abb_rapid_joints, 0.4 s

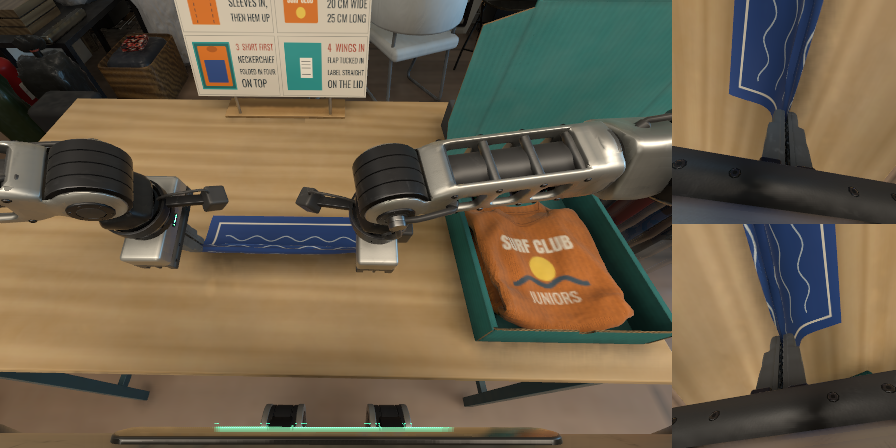R joints 75 26 -96 122 -123 89 9, 351 -50 881, 25 -1 -97, 97 -2 25, 2. L joints 90 64 -112 133 59 -69 -15, 356 226 883, 26 0 -97, -97 2 -26, 2. Torso joints 426. Base. Head 0 55. Camera 112 0 1288, 57 0 -82, 0 -100 0
T_ROB_R: MoveAbsJ [74.7,26.3,-95.6,122.1,-122.6,89.2,8.8], vmax, fine, tool0;
T_ROB_R: g_MoveTo 1.7;
T_ROB_L: MoveAbsJ [89.5,64.0,-112.3,133.1,58.8,-69.3,-14.7], vmax, fine, tool0;
T_ROB_L: g_MoveTo 1.7;
Set_torso [425.6];
Set_base [0.0,0.0,0.0];
Set_head [0.1,55.1];

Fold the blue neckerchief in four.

T_ROB_R: MoveAbsJ [71.3,25.4,-100.2,124.9,-129.8,89.0,14.2], vmax, fine, tool0;
T_ROB_R: g_MoveTo 0.2;
T_ROB_L: MoveAbsJ [84.0,65.1,-115.2,136.3,48.3,-67.9,-9.1], vmax, fine, tool0;
T_ROB_L: g_MoveTo 0.3;
